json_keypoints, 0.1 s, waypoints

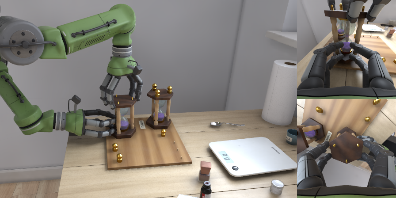R 475 90 134, 0 0 -100, -84 -54 0, 83, tips 19 -50 147, 18 49 146, -18 49 146, -18 -50 146. L 437 85 49, 98 11 -16, 11 -99 1, 13, tips 18 15 146, 18 -15 146, -18 -15 147, -18 15 146. Base. Camera 414 -733 506, 16 90 -41, 99 -16 4
{"right": {"points": [474.9, 90.2, 254.4, 518.3, 117.9, 134.4, 431.7, 61.8, 134.5], "thumb": [18.6, -49.7, 146.6], "index": [18.4, 49.5, 146.5], "middle": [-18.4, 49.4, 146.5], "ring": [-18.4, -49.7, 146.5]}, "left": {"points": [319.5, 72.5, 68.6, 439.0, 68.7, 49.0, 435.4, 101.9, 48.8], "thumb": [18.4, 14.7, 146.2], "index": [18.4, -14.8, 146.4], "middle": [-18.4, -15.1, 146.7], "ring": [-18.4, 14.9, 146.5]}, "base": [0.0, 0.0, 0.000]}

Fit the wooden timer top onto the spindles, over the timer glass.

{"right": {"points": [475.6, 89.8, 254.0, 523.0, 121.2, 134.3, 429.0, 59.1, 133.8], "thumb": [18.6, -55.1, 146.5], "index": [18.4, 53.9, 146.4], "middle": [-18.4, 53.8, 146.4], "ring": [-18.4, -54.1, 146.4]}, "left": {"points": [318.1, 75.3, 61.5, 437.3, 71.5, 39.6, 433.5, 105.2, 39.4], "index": [18.4, -15.4, 147.1], "middle": [-18.4, -17.9, 147.2], "ring": [-18.4, 15.3, 146.7]}}
